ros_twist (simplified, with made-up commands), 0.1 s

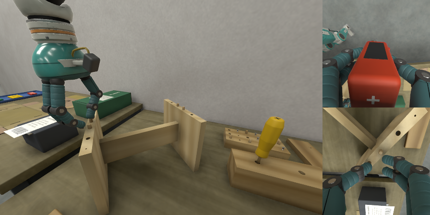R 435 178 951, 5 -2 -100, -94 34 -5, 16, tips 0 -16 143, 12 18 147, -12 18 146. L 166 526 1134, -2 1 -100, 54 84 -1, 35, tips 0 25 144, 12 -27 146, -12 -27 146. Base. Head 0 22. Camera 200 0 1069, 93 0 -37, 0 -100 0

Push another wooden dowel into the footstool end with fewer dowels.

right_twist: {linear: {x: 0.005, y: -0.003, z: -0.015}, angular: {x: 0.00, y: 0.00, z: 0.00}}
right_gripper: {position: 0.021}
right_thumb: {thumb_x: 0.000, thumb_y: -0.010, thumb_z: 0.006}
right_index: {index_x: 0.000, index_y: 0.000, index_z: 0.000}
right_middle: {middle_x: 0.000, middle_y: 0.000, middle_z: 0.000}
left_twist: {linear: {x: 0.000, y: 0.000, z: 0.000}, angular: {x: 0.00, y: 0.00, z: 0.00}}
left_gripper: {position: 0.020}
left_thumb: {thumb_x: 0.000, thumb_y: 0.000, thumb_z: 0.000}
left_index: {index_x: 0.000, index_y: 0.000, index_z: 0.000}
left_middle: {middle_x: 0.000, middle_y: 0.000, middle_z: 0.000}
cmd_vel: {linear: {x: 0.000, y: 0.000}, angular: {z: 0.00}}
head: {pan: 0.00, tilt: 0.00}
